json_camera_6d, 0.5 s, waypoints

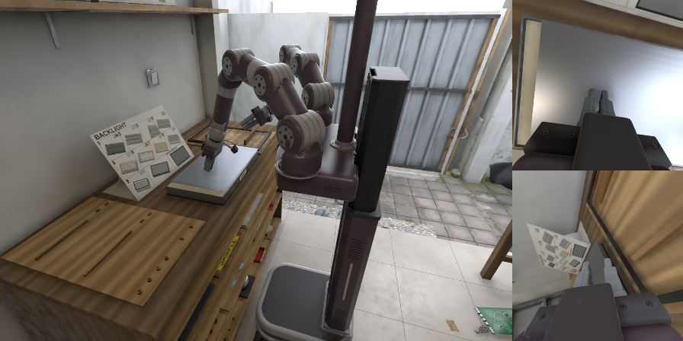R -64 -243 1452, -85 52 10, 41 54 74, 26. L -210 -14 1174, -30 77 56, 32 -47 82, 11. Base. Camera 637, -1 -87 -50
{"right": {"position": [-0.064, -0.243, 1.452], "rotation": [-0.326, -0.667, 0.670, 0.413, 0.536, 0.736], "gripper": 0.026}, "left": {"position": [-0.210, -0.014, 1.174], "rotation": [-0.899, -0.426, 0.101, 0.316, -0.472, 0.823], "gripper": 0.011}, "base": [0.000, 0.000, 0.000]}

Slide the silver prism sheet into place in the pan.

{"right": {"position": [-0.042, -0.252, 1.466], "rotation": [-0.092, -0.755, 0.649, 0.644, 0.452, 0.617], "gripper": 0.034}, "left": {"position": [-0.209, -0.008, 1.179], "rotation": [-0.895, -0.436, 0.091, 0.314, -0.471, 0.825], "gripper": 0.011}, "base": [0.000, 0.000, 0.000]}
